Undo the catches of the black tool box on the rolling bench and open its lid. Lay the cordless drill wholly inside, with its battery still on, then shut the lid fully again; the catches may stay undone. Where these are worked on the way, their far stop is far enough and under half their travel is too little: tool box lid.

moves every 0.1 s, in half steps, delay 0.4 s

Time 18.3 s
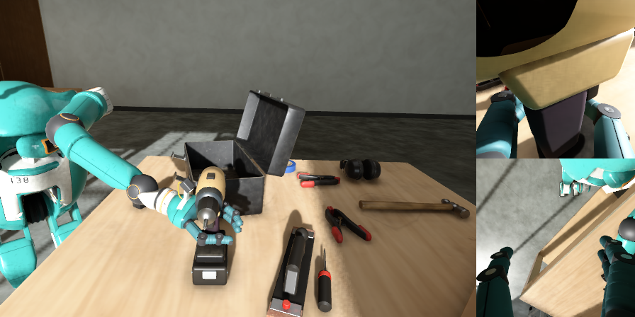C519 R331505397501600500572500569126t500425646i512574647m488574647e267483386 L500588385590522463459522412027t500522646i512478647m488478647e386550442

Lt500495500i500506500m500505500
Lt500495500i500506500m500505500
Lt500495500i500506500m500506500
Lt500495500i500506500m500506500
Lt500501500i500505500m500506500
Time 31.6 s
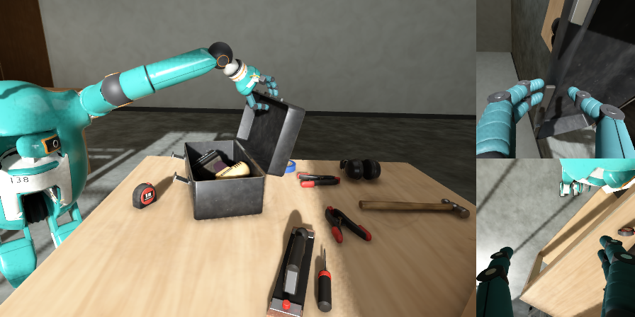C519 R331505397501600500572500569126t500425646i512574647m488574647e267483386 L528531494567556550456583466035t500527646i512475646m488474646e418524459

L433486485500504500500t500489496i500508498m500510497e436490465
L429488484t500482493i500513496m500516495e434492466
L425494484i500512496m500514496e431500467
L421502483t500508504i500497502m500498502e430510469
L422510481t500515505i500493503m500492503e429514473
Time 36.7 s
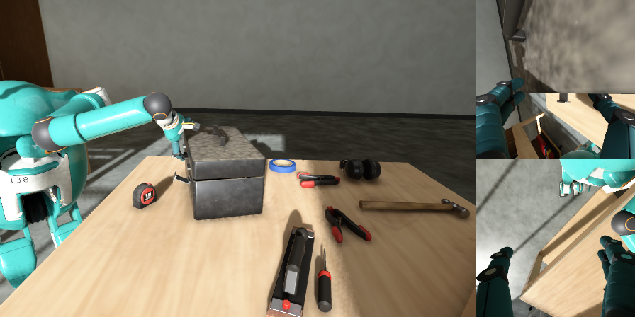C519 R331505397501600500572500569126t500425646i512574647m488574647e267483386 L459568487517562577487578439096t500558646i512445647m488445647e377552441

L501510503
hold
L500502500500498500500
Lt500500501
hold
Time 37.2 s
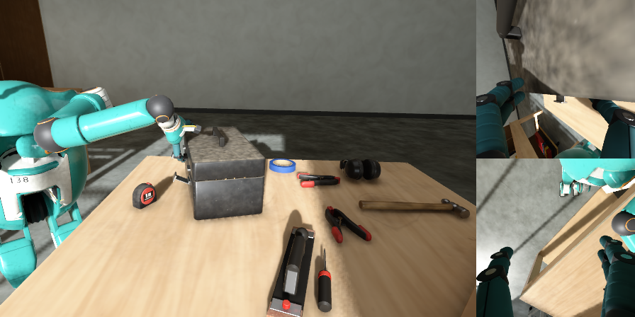C519 R331505397501600500572500569126t500425646i512574647m488574647e267483386 L459570487514563576488578438093t500555645i512445647m488445647e379553441

Lt500501501
Lt500501500
L496500499t500501500
L486500497
L477500498501498498500t500501500e472472494
L475498499e462420492
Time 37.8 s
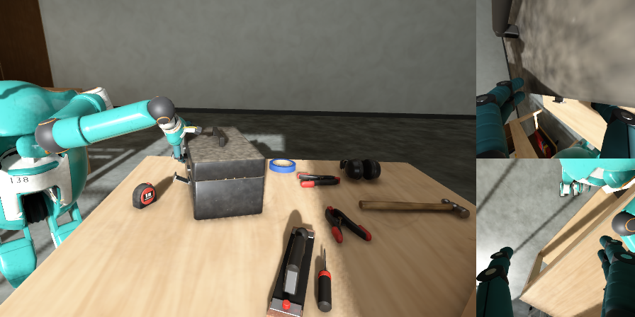C519 R331505397501600500572500569126t500425646i512574647m488574647e267483386 L459571487513563576489578438093t500555646i512445647m488445647e379553441

L472492489500500500500t500504500i500497500m500497500e459402495
L470474478500502500500e461424500
L472456472e471446504
L480434469e481452506
L488430470e496462505
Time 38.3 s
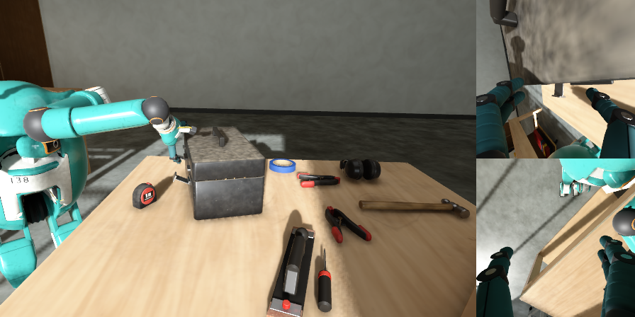C519 R331505397501600500572500569126t500425646i512574647m488574647e267483386 L454570487513563577490578438094t500556646i512445647m488445647e373545440

L492442476e503474503
L496458483
L498480493
hold
hold
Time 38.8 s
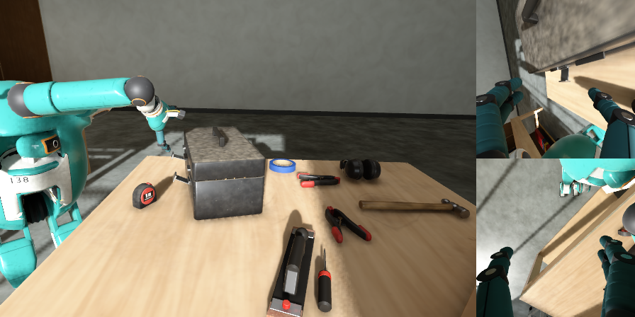C519 R331505397501600500572500569126t500425646i512574647m488574647e267483386 L449556479514563577489578438100t500559646i512442647m488442647e367530441

L500500500
hold
hold
L503502499
hold
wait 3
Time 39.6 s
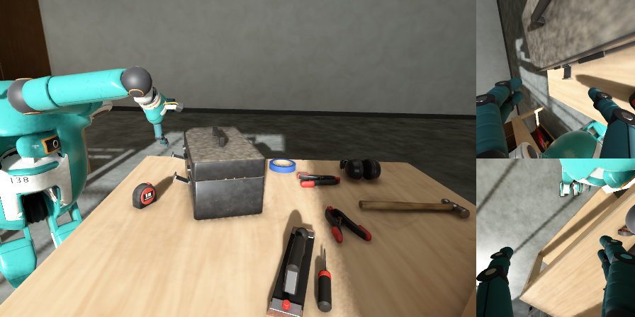C519 R331505397501600500572500569126t500425646i512574647m488574647e267483386 L448552477514563577489578438100t500559646i512442647m488442647e367527441

hold
hold
hold
hold
hold
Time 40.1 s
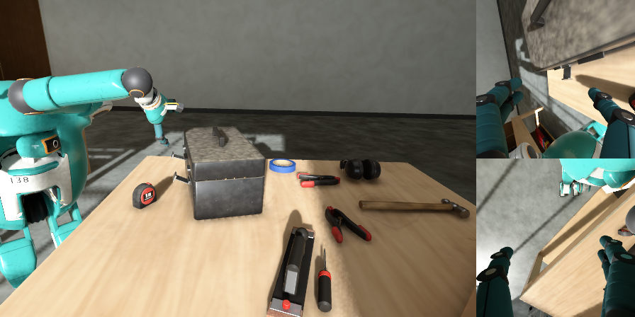C519 R331505397501600500572500569126t500425646i512574647m488574647e267483386 L449552477514563577489578438100t500559646i512442647m488442647e367527441

hold
hold
hold
hold
hold
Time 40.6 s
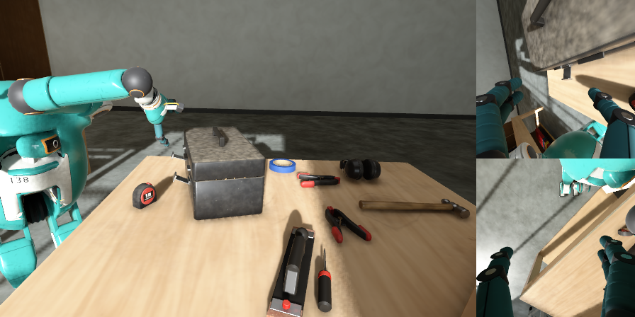C519 R331505397501600500572500569126t500425646i512574647m488574647e267483386 L449552477514563577489578438100t500559646i512442647m488442647e367527441

done
